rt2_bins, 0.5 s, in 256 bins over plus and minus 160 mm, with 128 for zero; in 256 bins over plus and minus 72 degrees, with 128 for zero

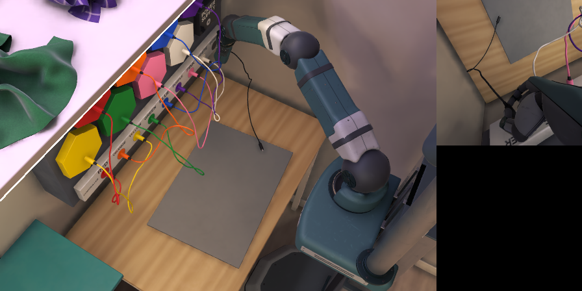R 693 -386 304, 47 -70 -54, -2 60 -80, 1, tips 18 35 105, 19 57 108, 6 46 62. Base. Camera 95 682 1493, 27 -48 -83, -86 -51 1

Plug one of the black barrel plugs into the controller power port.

0 128 128 128 128 128 128 255 128 127 128 128 128 128 128 128 128 128 128 128
